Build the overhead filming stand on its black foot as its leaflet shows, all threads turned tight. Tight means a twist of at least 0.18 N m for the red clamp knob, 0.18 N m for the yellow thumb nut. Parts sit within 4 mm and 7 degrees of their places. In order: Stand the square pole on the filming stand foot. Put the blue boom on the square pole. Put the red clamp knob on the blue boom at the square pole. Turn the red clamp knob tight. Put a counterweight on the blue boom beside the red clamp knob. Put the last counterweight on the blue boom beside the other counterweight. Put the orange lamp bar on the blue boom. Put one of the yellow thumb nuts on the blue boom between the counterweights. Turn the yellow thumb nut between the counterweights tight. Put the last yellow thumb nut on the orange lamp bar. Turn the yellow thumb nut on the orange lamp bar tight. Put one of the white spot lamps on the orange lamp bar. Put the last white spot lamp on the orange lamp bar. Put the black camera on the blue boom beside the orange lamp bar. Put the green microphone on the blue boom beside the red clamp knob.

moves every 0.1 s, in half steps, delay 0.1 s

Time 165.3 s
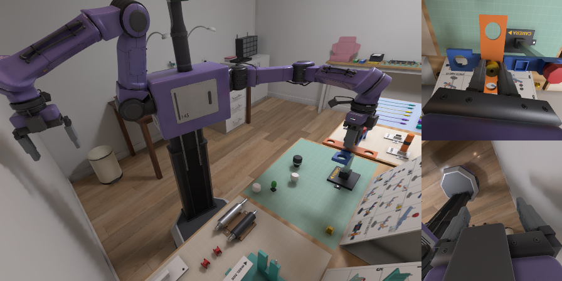C532 R380571364500600500412500452094e439492418 L614606394499600499586502551025e597560476

L500504500498642498500
L502504500498642498500
Re500500502 L502504502498642500500e500520498
L502504502500642500500
L502504502500642498500
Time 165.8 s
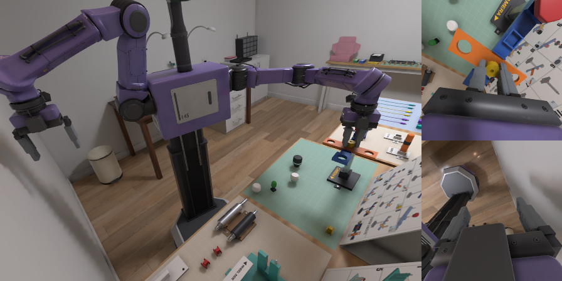C532 R379571364500600500412500452094e439492419 L614607394499600499594501466025e597563476

L502504502498640498500e498522498
Re502500498 L502504502498640498500
L502504502498642498500
L502504500500642498500
L504504500500642498500
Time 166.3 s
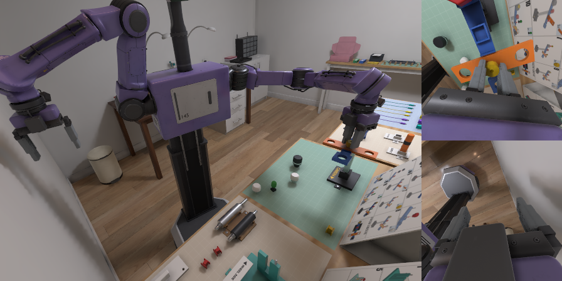C532 R379571364500600500412500452094e439492418 L614607394499600499515499401025e597567476

L504504500498642498500
L502504502498642498500e498520496
L502502502498642498500
L502504502498642498500
L504502500498642498500
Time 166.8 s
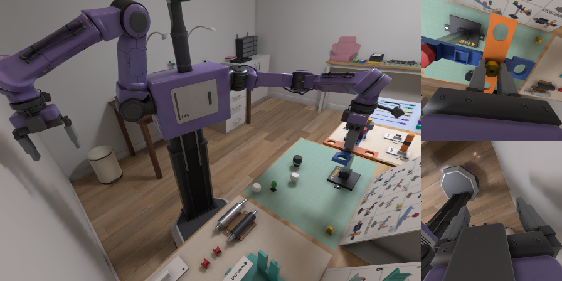C532 R379571364500600500412500452094e440493418 L614607394499600499426498432025e596570475

L502504500498642498500e500500500
L502504500498642498500
L502504500498634498500
L502502500498598498500
L502502500500550500514
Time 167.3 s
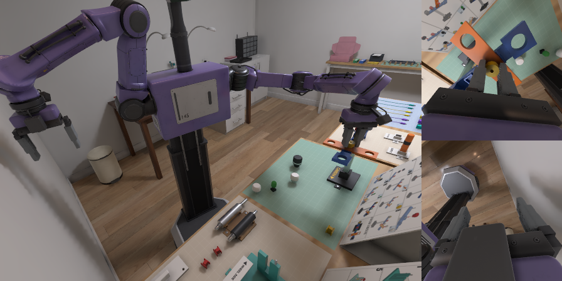C532 R379571364500600500412500452094e439492418 L614607394499600499402499521025e596571474

L502502500500480500500
L502502500500422500500e502490504
L500500500502384500500
L498498500502368500500
L500498500502362502500e502484504
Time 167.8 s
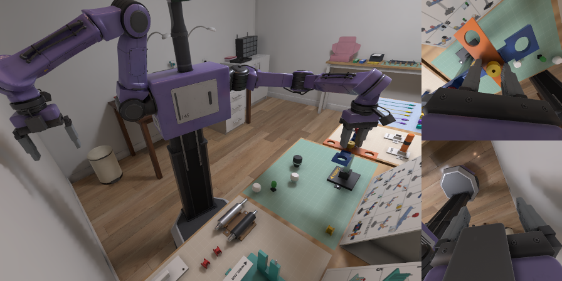C532 R380571364500600500412500452094e440492418 L614607394499600499400499492039e596570475

L500500500500360502500
L502500500502358502500
L500500500502358500500e502482502
L500500500502358500500
L498500500502358500500e500490506
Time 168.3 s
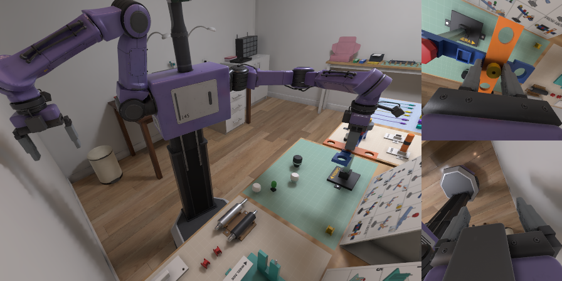C532 R380571364500600500412500452094e440493418 L614607394499600499450499413039e597566475

L500498500502358502500
L500498500502358502500
L500500500502358502500
L500500502502358500500e500486504
L500500502502358500500
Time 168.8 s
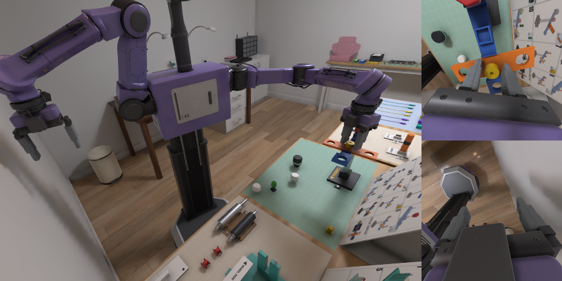C532 R380571364500600500412500452094e439492418 L614607394499600499535500406039e597563476

L500500500502358502500
L500500500502358502500e500488502
L500500500502358502500
L500500500502360502500
L500500500502360500500e500488500
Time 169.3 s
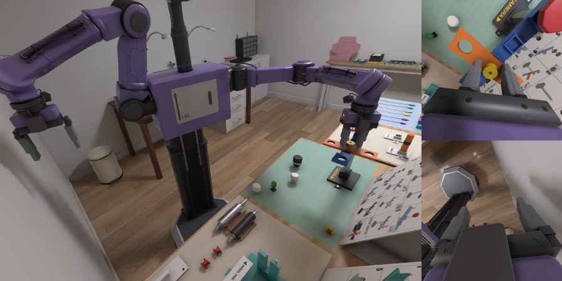C532 R380571364500600500412500452094e439493418 L614607394499600499599501486039e597560476

L500498500502358500500
L500498500502358500500
L500500500500358502500e500488502
L500500500500358502500
L500500500502358502500
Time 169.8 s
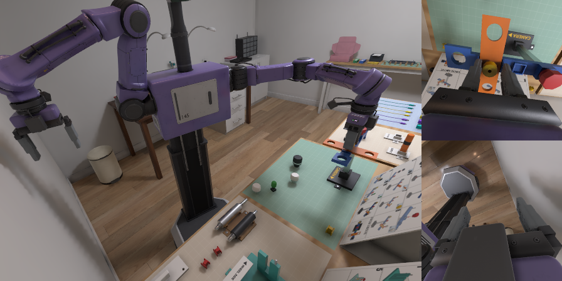C532 R380571364500600500412500452094e439492418 L614607394499600499567501574039e597557477

L500500500502358502500e500490498
L500498500502358502500
L498500500502358502500
L500500500502358500500
L500500500502366500500e498486500
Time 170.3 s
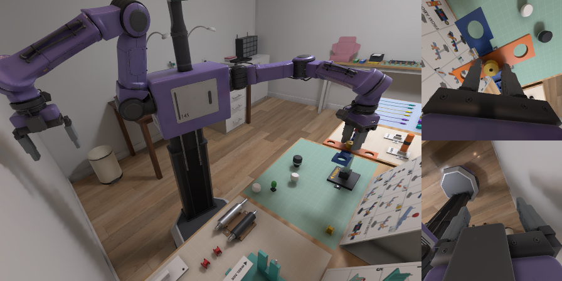C532 R380571364500600500412500452094e439492418 L614607394498600499476500597039e597554477

L500500500500402500500
L500500502500444500500
hold
hold
hold
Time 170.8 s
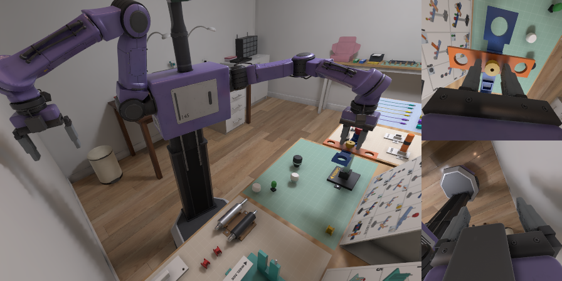C532 R380571364500600500412500452094e440492418 L614607394499600499430500571039e596553477

hold
L498498496
L496498494
hold
L496498496
hold
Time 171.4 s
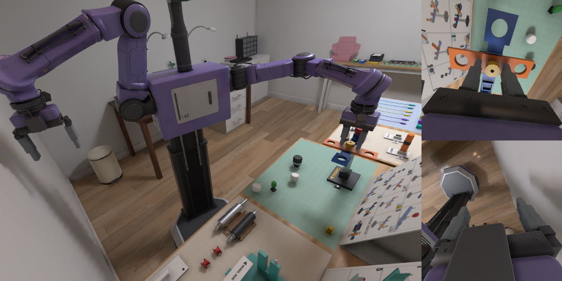C532 R380571364500600500412500452094e439492418 L614607394499600499430500571039e596552476

L498498500500500500461
hold
L500500500
hold
L500500500500524500500
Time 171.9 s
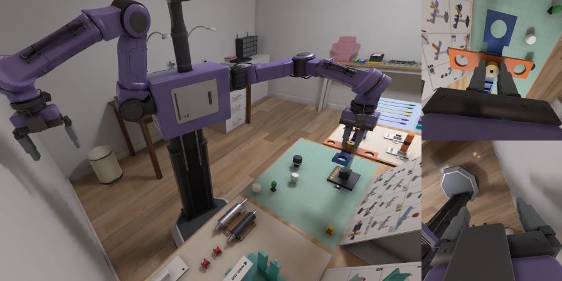C532 R380571364500600500412500452094e440492418 L614607394499600499430500571025e596552476

L500500500500564500500
L500500500500604498500e502516496
L500500500500628498500
L500500500498638498500
L500500500498640498500
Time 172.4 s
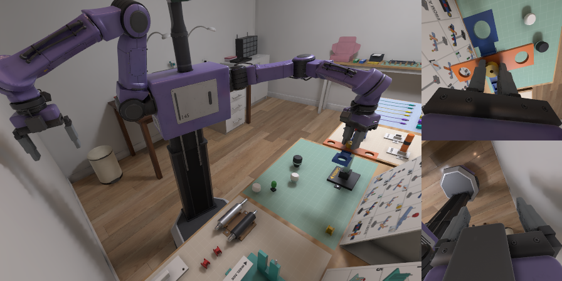C532 R380571364500600500412500452094e439492418 L614607394499600499477500597025e596554476

L500500500498640498500e502516498
L500500500498642498500
L500500500498642500500
L500500500498642500500e502520498
L500500500498642500500
